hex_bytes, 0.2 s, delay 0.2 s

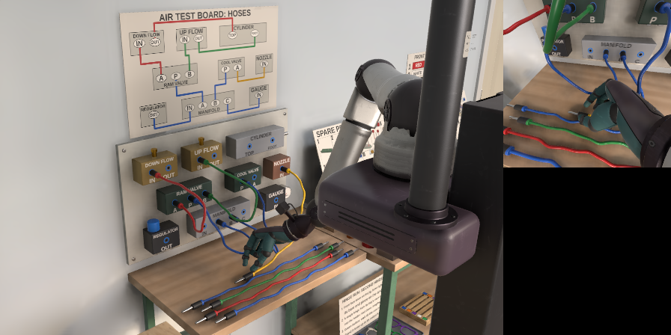R -2 712 1178, -49 80 -36, -59 0 80, 9, tips 16 30 125, 15 64 125, 7 44 74, -10 40 66, -21 39 59. Base. Camera 1604, 0 35 94, 100 0 0

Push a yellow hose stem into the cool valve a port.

7CF81F849800800800E8080080080080080080080080080080080080080880280D800800800
